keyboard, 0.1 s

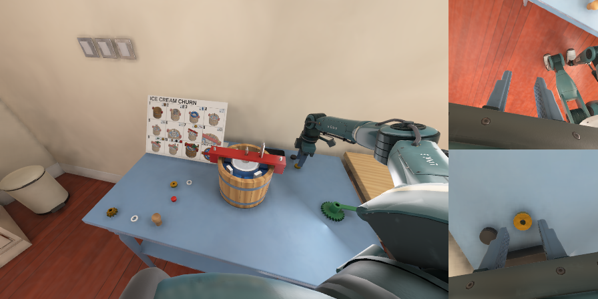R 357 515 554, -1 100 0, -25 0 -97, 43. L -444 231 114, 0 100 0, 100 0 -5, 34. Base. Head -23 39. Camera 562, 0 63 78, 100 0 0

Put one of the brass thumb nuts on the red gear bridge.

R> f2
